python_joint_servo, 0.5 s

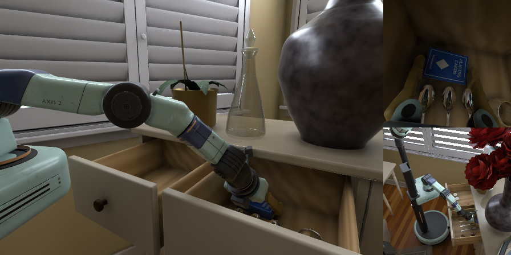R joints 71 87 45 70 32 -101, 329 -440 16, 64 -32 -70, -45 -89 0, 91. Torso joints 601. Camera -200 -379 330, 95 20 -23, 20 -98 0
arm.servo_j([1.241, 1.519, 0.782, 1.214, 0.561, -1.759])
arm.gripper.move(0.091)
torso.move(0.601)

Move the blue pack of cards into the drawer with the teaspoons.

arm.servo_j([1.240, 1.519, 0.784, 1.217, 0.559, -1.763])
arm.gripper.move(0.100)
